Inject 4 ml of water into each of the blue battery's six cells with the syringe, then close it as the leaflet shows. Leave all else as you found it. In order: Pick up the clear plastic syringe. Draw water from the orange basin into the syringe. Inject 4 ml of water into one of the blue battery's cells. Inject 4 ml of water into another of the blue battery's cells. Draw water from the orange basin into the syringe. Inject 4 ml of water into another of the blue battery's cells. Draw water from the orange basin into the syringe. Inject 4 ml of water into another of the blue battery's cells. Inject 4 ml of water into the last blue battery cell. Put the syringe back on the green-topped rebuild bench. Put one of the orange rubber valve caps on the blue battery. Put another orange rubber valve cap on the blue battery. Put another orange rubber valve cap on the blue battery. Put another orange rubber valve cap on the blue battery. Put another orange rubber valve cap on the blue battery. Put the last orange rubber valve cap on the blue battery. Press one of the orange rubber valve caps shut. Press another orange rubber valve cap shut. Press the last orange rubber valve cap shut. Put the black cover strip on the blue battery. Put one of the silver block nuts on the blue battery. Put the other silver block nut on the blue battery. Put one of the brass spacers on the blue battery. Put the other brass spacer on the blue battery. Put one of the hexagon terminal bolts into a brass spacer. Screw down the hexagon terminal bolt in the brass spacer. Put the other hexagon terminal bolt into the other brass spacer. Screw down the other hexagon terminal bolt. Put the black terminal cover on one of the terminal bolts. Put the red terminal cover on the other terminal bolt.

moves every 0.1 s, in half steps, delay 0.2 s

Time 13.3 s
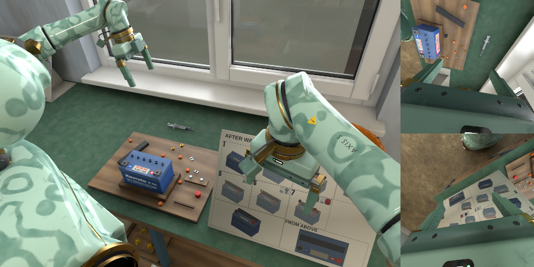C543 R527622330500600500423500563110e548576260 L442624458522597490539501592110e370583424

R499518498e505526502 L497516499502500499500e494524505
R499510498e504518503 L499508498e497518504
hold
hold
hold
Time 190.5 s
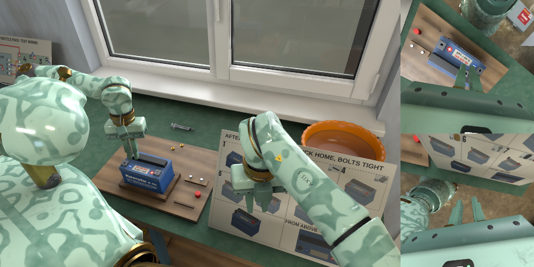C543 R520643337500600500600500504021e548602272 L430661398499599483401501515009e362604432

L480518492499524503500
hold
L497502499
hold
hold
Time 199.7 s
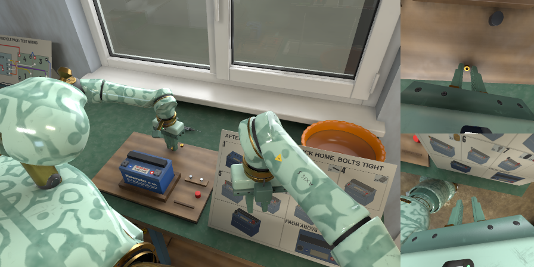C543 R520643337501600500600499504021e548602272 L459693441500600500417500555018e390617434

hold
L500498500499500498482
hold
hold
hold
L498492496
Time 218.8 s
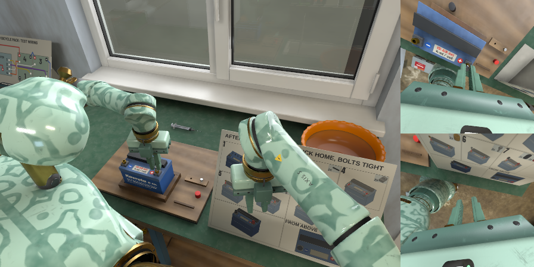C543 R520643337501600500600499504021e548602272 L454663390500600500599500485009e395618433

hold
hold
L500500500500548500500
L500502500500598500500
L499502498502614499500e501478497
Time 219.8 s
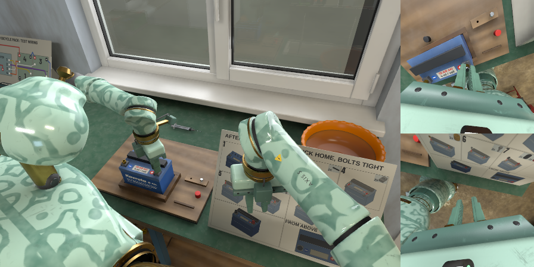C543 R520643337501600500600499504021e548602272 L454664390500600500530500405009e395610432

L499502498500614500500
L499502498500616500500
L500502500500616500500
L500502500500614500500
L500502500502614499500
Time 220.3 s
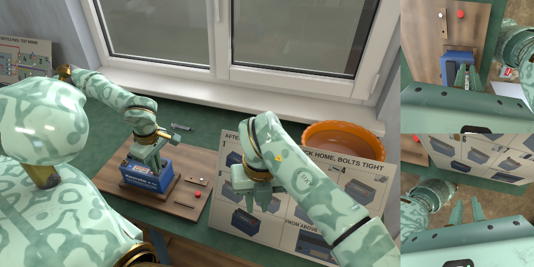C543 R520643337501600500600499504021e548602272 L454664390500600499422500438009e394603431

L500502500502614499500
L500502500500614500500
L500502500500616500500
L500502500502616499500
L500502500502612499500
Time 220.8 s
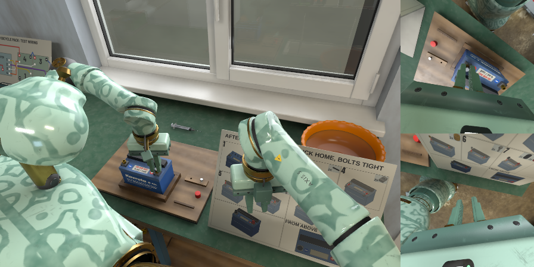C543 R520643337501600500600499504021e548602272 L453664390500600500409500541009e394598430

L500502500500594500500
L500502500500572500500
L500502500500542500500
hold
hold
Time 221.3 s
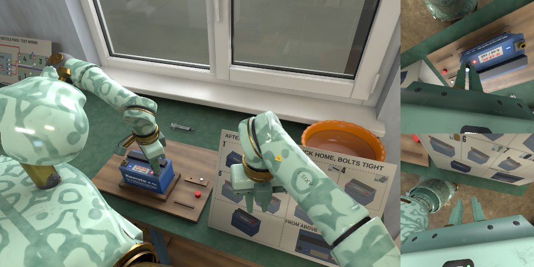C543 R520643337501600500600499504021e548602272 L453665390500600500461500592009e394595429

hold
L500500500500500500500
hold
hold
hold
L500500500500500500500
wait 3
L500500500500500500510
L500500500500500500509
hold
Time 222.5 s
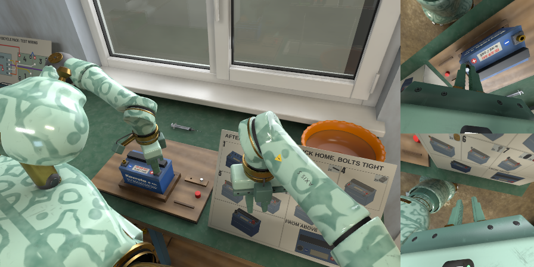C543 R520643337501600500600499504021e548602272 L453665390500600500464500593010e394594429

hold
L499498498500488500500
L499498498500446500500
L500500500500404500500
L500500500500388500500
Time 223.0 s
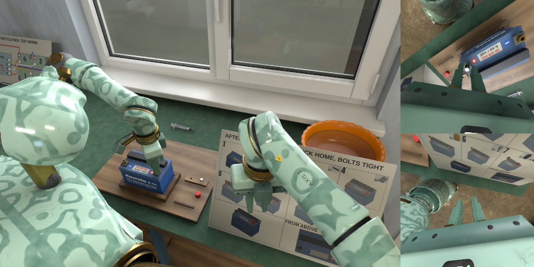C543 R520643337501600500600499504021e548602272 L453664390500600500448500585018e394595429

L500500500500386500500
L500500500500386500500
L500500500500386500500
L499500498500386500500
L499500498500386500500
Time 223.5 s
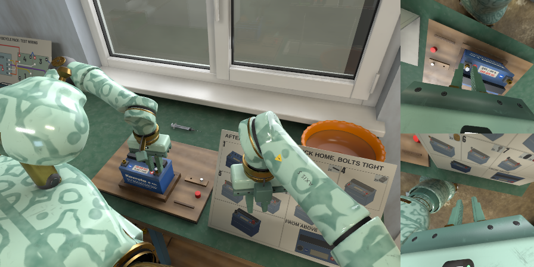C543 R520643337501600500600499504021e548602272 L454665390500600500400500494018e394600431

L499498498502386499500
L500500500502386499500
L499500498500386500500
L497500499500384500500
L500498500500384500500
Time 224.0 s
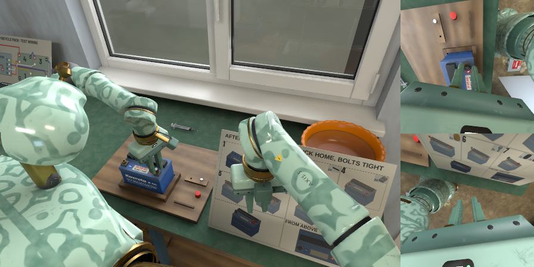C543 R520643337501600500600499504021e548602272 L454665390500600500449500414018e395605432

L500500500500386500500
L499500498500386500500
L499500498500386500500
L499500498500386500500
L500500500502386499500e504534500
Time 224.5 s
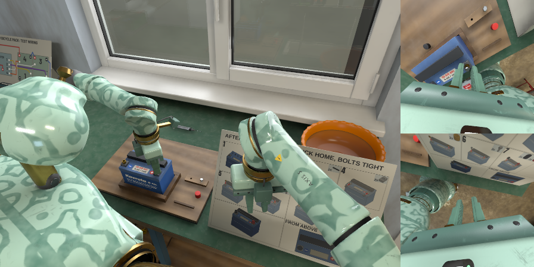C543 R520643337501600500600499504021e548602272 L453665390500600500553500415018e395612432

L500498500502386499500
L497500499500386500500
L497500499500386500500
L500500500500386500500
L499500498500386500500
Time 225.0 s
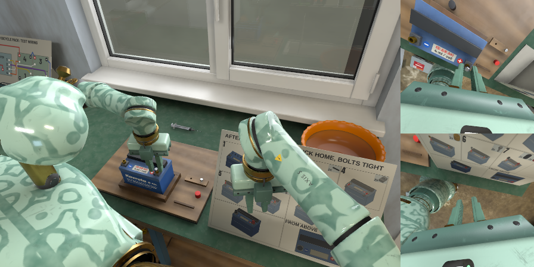C543 R520643337501600500600499504021e548602271 L453665390500600500600500508018e396621432

L499500498500396500482
L500500500500438500500
hold
hold
L500500500500512500500
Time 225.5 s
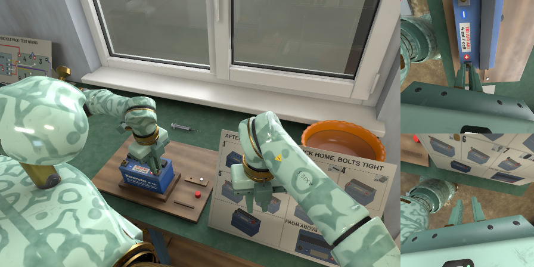C543 R520643337501600500600499504021e548602271 L453665390500600500562500579009e397626432

L500500500500554500500
L500500500500596500500
L500500500500612500500
L500500500500614500500
L500500500502614499500
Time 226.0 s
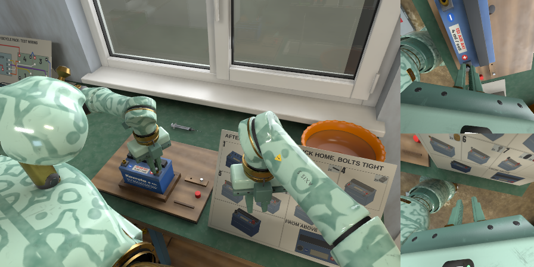C543 R520643337501600500600499504021e548602272 L453665390500600500592500540009e396621432

L500500500502614499500
L500500500500614500500
L500500500500614500500e496480502
L500500500502614499500
L500500500502614499500
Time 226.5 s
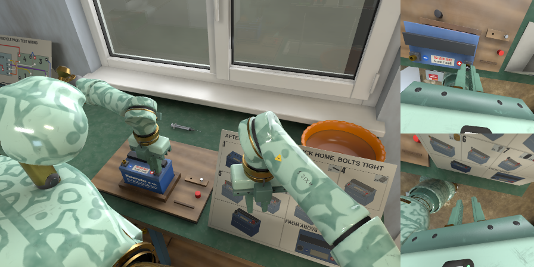C543 R520643337501600500600499504021e548602272 L453665390500600499578500437009e395613433

L500500500500614500500
L500500500500614500500
L500500500500614500500
L500500500500614500500
L500500500500614500500
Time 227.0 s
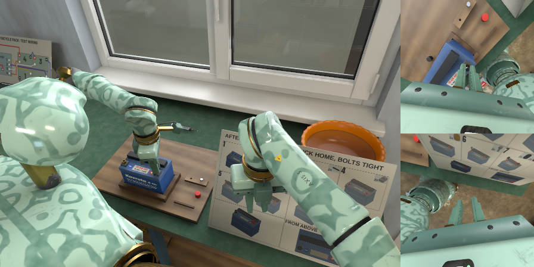C543 R520643337501600500600499504021e548602272 L453665390500600500480500402009e395606432

L500500500500616500500
L500500500500616500500
L500500500500614500500
L500500500500614500500
L500500500500614500500
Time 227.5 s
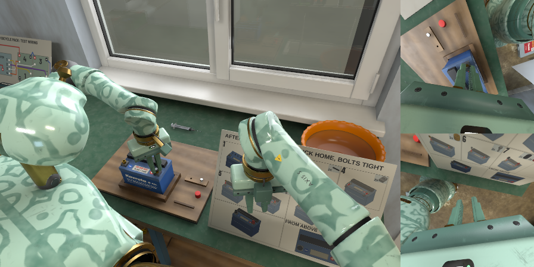C543 R520643337501600500600499504021e548602272 L453665390500600500404500473009e394600431

L500500500500614500500
L500500500500614500500
L500500500500614500500
L500500500500604500500
L500500500500562500500
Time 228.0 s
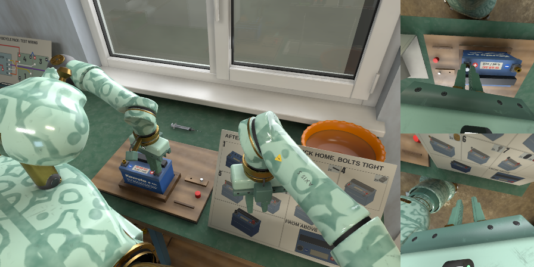C543 R520643337501600500600499504021e548602272 L453665390500600500431500573009e394595429

hold
hold
L500500500500500500510
L500500500500500500509
hold
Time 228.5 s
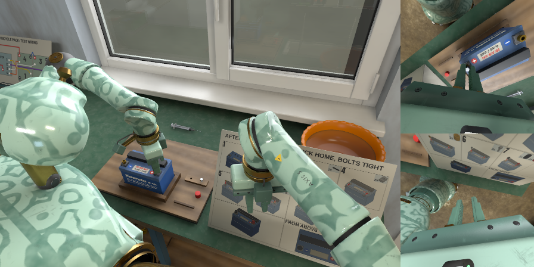C543 R520643337501600500600499504021e548602272 L453665390500600500463500593013e394594429

L499498498502470499500
L499498498500426500500
L499498498499398498500
L500498500499390498500
L497500499500390500500
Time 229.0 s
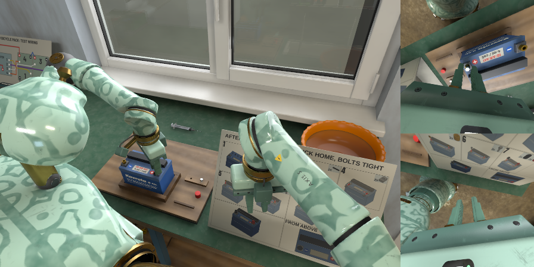C543 R520643337501600500600499504021e548602272 L454665390500600500432500574018e394596430

L497500499500390500500
L500500500500390500500
L500500500500390500500
L499498498500390500500
L499498498500390500500
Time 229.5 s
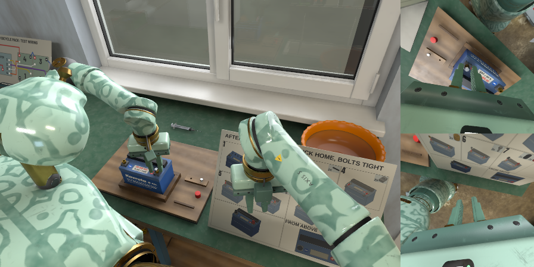C543 R520643337501600500600499504021e548602272 L454665390500600500402500478018e394600431

L500500500500392500500
L500500500500392500500
L499500498500390500500
L499500498500390500500
L497500499502390499500
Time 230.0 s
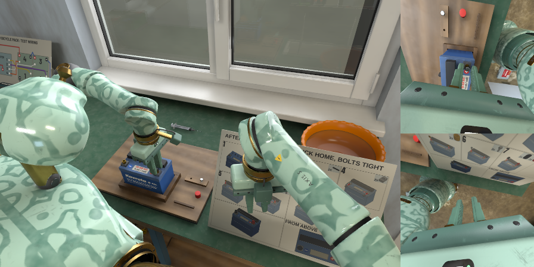C543 R520643337501600500600499504021e548602272 L454665390500600500470500405018e395606432

L498498501502390499500
L500500500500390500500
L499500498500390500500
L499500498500390500500e503534501
L499500498500392500482
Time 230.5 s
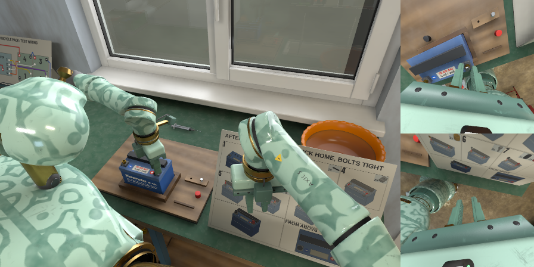C543 R520643337501600500600499504021e548602272 L453665390500600500568500427018e395612433

L499500498500420500500
L500500500500464500500
hold
hold
L500500500500532500500
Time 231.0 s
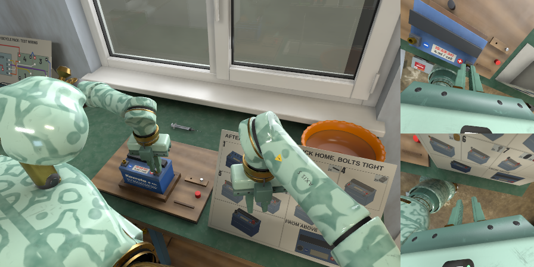C543 R520643337501600500600499504021e548602272 L453665390500600500599500486009e395618433

L500500500500578500500
L500500500502606499500
L500500500502614499500
L500500500500614500500
L500500500500614500500
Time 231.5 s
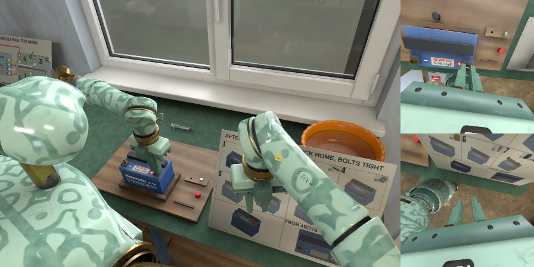C543 R520643337501600500600499504021e548602272 L453665390500600500566500425009e395612432

L500500500500614500500
L500500500500614500500
L500500500500616500500
L500500500500616500500
L500500500500614500500
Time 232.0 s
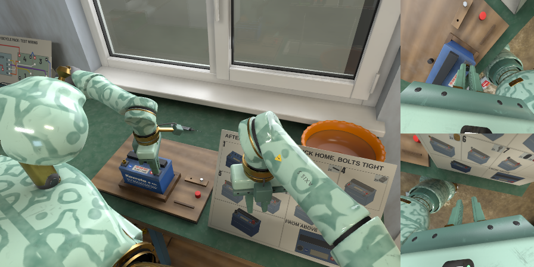C543 R520643337501600500600499504021e548602272 L453665390500600500474500403009e395605432

L500500500499614498500
L499498498499614498500
L499498498502614499500
L499498498502614499500
L499498498500614500500
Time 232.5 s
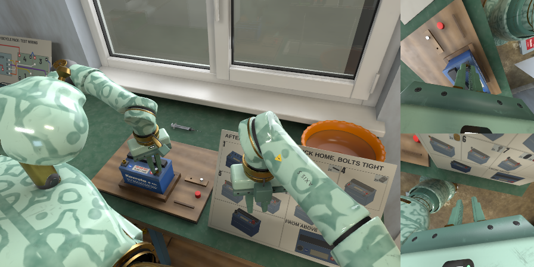C543 R520643337501600500600499504021e548602272 L453665390500600500402500479009e394599430

L499498498500614500500
L499498498500614500500
L499498498500602500500
L499498498500584500500
L499498498500554500500
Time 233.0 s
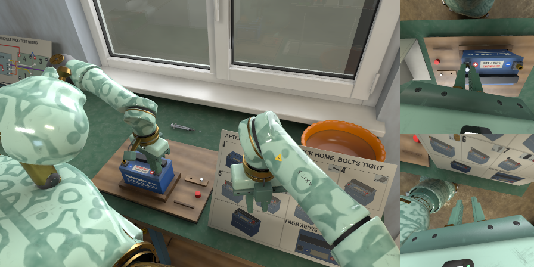C543 R520643337501600500600499504021e548602272 L453665390500600500435501576009e394595429

L499498498502522499500
hold
L499498498500500500500
hold
L499498498500500500510
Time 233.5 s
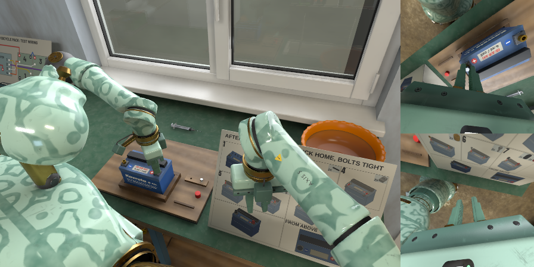C543 R520643337501600500600499504021e548602272 L453665390500600500463500593009e394594429

L499498498500500500509
hold
hold
hold
L500500500500470500500
L500500500500426500500
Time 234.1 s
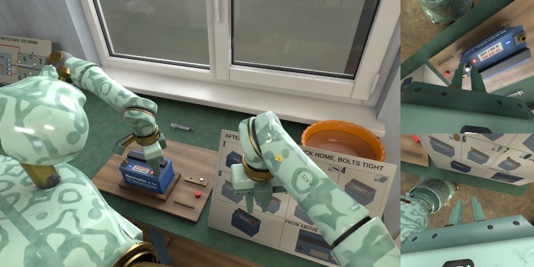C543 R520643337501600500600499504021e548602271 L453665390500600500463500593018e394594429

L500498500498398501500
L498498501498390501500
L497500499500390500500
L499500498500390500500
L499498498500392500500
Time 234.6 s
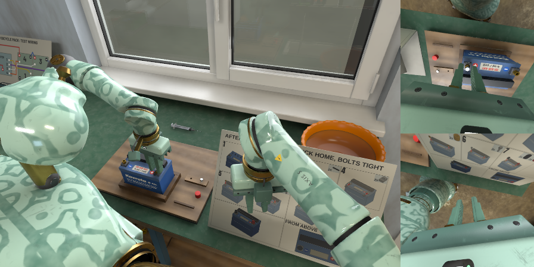C543 R520643337501600500600499504021e548602272 L453665390500600500404500530018e394597430

L500500500500390500500
L500500500500390500500
L500500500500390500500
L499498498500390500500
L499500498500390500500
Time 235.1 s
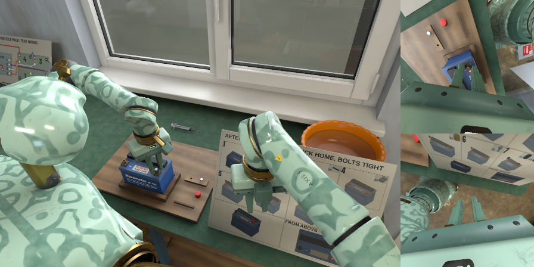C543 R520643337501600500600499504021e548602272 L454665390500600499434499425018e394602431

L497500499500392500500
L498500501500392500500
L500498500500390500500
L499498498501390502500e507526501
L499500498501390502500
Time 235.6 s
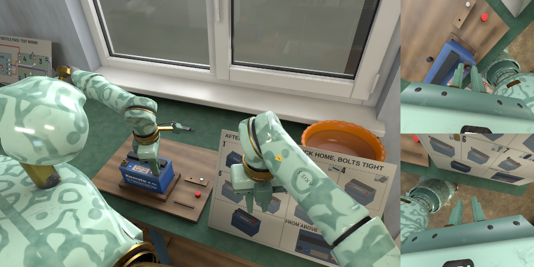C543 R520643337501600500600499504021e548602272 L454665390500600499522499402018e394608432

L499500498500390500500
L500500500502392499500
L500500500500392500482
L499500498500418500500
L499498498500464500500
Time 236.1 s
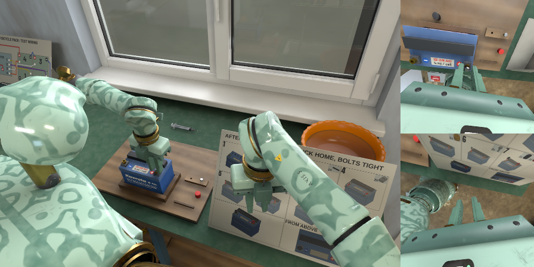C543 R520643337501600500600499504021e548602272 L454665390500600500595500470010e395616433

hold
hold
L499498498500530500500
L499498498500578500500
L499498498500606500500
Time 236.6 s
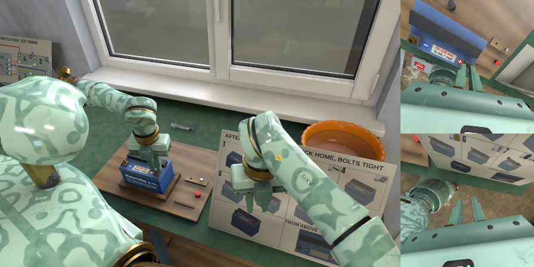C543 R520643337501600500600499504021e548602272 L453665390500600500597500477009e395616433

L499498498500614500500
L499498498500614500500
L499498498500614500500
L499498498500614500500
L497498499500614500500
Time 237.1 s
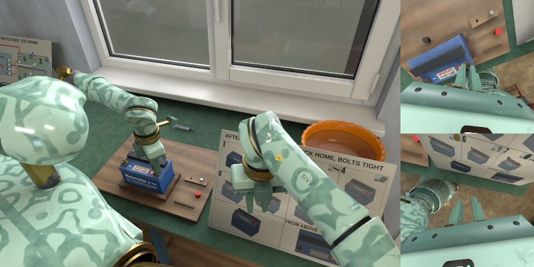C543 R520643337501600500600499504021e548602272 L454665390500600500528500404009e395608432

L497498499500614500500
L497498499500614500500
L498498501500614500500
L500498500500614500500
L500498500500616500500
